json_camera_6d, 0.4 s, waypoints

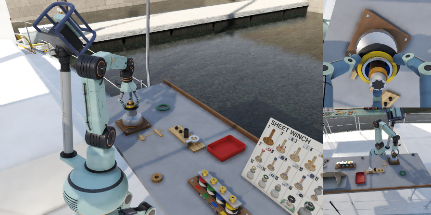R -184 -23 1683, 6 86 50, 87 -29 40, 65, tips 0 -40 147, 36 19 146, -35 21 146. Base. Camera 941, -5 -87 -49
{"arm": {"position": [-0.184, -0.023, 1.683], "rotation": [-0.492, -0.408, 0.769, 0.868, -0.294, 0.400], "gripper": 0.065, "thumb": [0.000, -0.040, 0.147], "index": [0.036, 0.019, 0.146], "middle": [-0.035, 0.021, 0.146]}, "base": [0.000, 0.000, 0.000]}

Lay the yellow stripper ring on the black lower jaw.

{"arm": {"position": [-0.183, -0.019, 1.686], "rotation": [-0.493, -0.407, 0.769, 0.868, -0.294, 0.400], "gripper": 0.050, "thumb": [0.000, -0.035, 0.146], "index": [0.030, 0.016, 0.145], "middle": [-0.030, 0.018, 0.145]}, "base": [0.000, 0.000, 0.000]}
